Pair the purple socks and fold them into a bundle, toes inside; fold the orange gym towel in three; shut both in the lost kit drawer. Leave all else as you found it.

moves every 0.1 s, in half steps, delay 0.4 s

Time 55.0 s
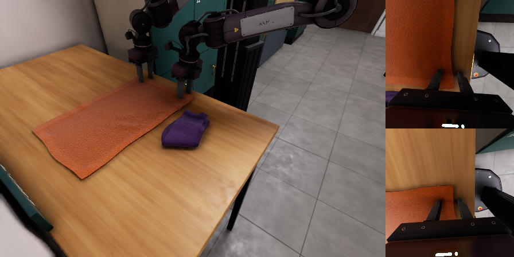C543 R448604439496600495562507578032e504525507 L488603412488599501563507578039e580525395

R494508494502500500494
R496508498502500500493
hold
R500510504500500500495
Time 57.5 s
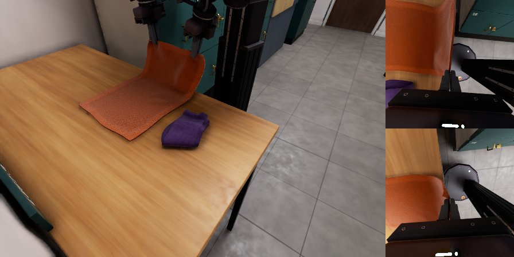C543 R459572451512599499561494579003e495519527 L496572423483596520561494579002e591515429

R458568445500500508500e492518434 L462566443492500494500
R465572453e504512434 L467572451496500498500
R469570461500500502527e508510436 L471572459498500500527
R479554473 L481554471
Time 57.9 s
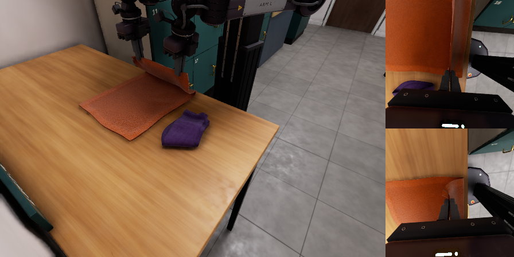C543 R445581435503600500561498579003e484528513 L483581406489599510561499579002e576526421

R490534486 L490534484
R496516496 L498516496
R500506502 L502506502
hold
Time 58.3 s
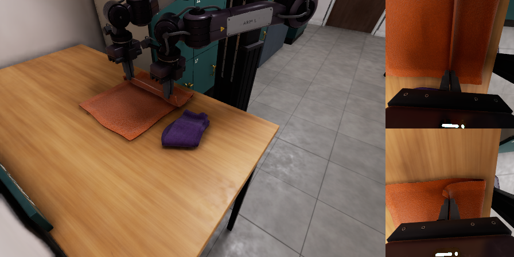C543 R436596424501600500561499579003e484531497 L475596394492599506561500579002e565530411

hold
hold
hold
R492502488 L492502488
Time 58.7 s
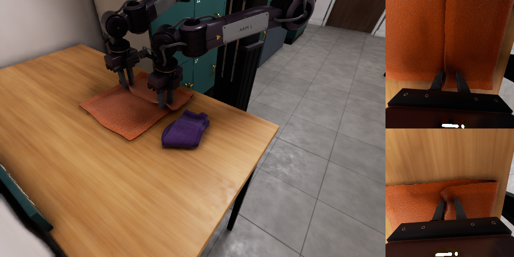C543 R435601422500600500561500579029e484532494 L473601392492599506561500579029e563531409

R479500473 L479500473
R467492457 L467492457
R462482447500500500503 L460480449500500500503
R460464445 L460464445500500498500
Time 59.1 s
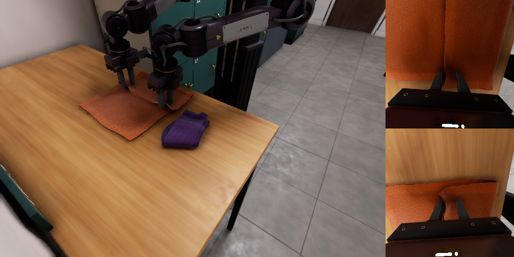C543 R435601422500600500561500579030e484532494 L473601392492599506561500579029e563531409

R458454443502500500506 L458454443500500494506
R450468435506500500500 L452470435500500490500
R444488428508500500503 L446490428500500490503
R446498430508498500500 L448500428498500490500
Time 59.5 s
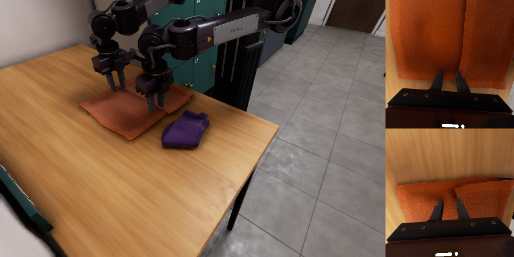C543 R427598412500600500561500579030e478532485 L465597382492599506561500579029e555532408

R454500439506500502500 L456500435498500490500
R467500457504500502500 L469498453498500492500
R479498471 L479498471
R492498486500500500500 L492500486500500498500
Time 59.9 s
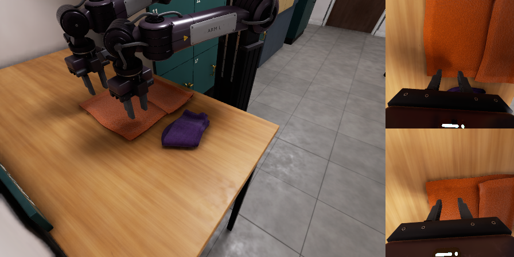C543 R415592397501600505561495579039e465529470 L454592367499600506561496579038e538531402

R498500498
R500502502 L500502502
hold
R500508502 L500508502
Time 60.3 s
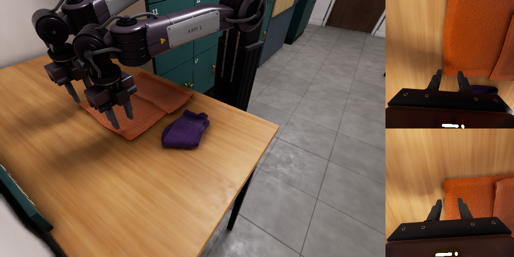C543 R408592388500600508561493579039e458522457 L447592358504600506561493579038e526527392

R494538506 L494538504
R490566510500498500500 L488566506
R492560508 L490560504500498500500
R498538504500500500488 L498538504500498502488
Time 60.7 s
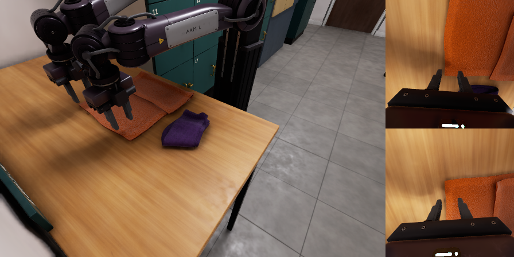C543 R408592388500600508561493579039e457521456 L447592358505600506561493579038e525527392

R506516506 L506516508
R510508512500500502475 L510508512500500500475
R510508516 L510508514
R508508514500500500490 L510508514500500500490
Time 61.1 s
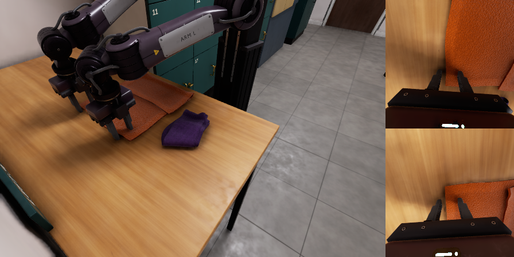C543 R406603389501600509560493580039e456520453 L445603358505600506560492580038e523525388

R508508514500500500493 L512508514500500500492
R511508518500500500494 L512508516500500500492
R508510514 L510508512500500498492
hold
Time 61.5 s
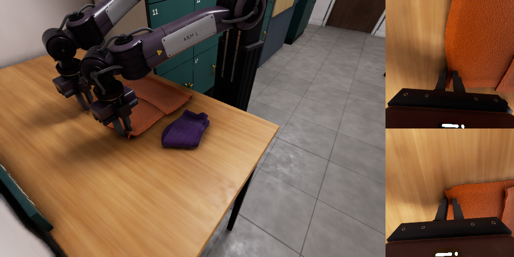C543 R408603391500600509560493579012e457520454 L446603360504600506560493580015e524525389

L506510504500500500494
hold
hold
hold
